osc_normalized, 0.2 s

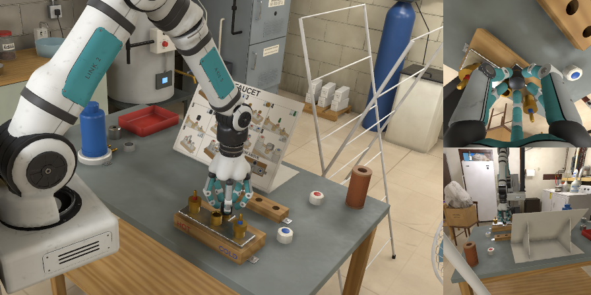R 534 24 944, 1 0 -100, -4 -100 0, 39, tips 0 -27 147, 26 -8 147, 16 22 147, -16 22 146, -26 -8 146. Base. Camera -124 -728 1609, 57 69 -45, 79 -61 6

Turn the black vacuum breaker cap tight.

[-0.004, -0.003, -0.001, -0.002, 0.000, 0.623, 0.51, 0.000, 0.000, 0.000, 0.000, 0.000, 0.000, 0.000, 0.000, 0.000, 0.000, 0.000, 0.000, 0.000, 0.000, 0.000, 0.000, 0.000, 0.000]
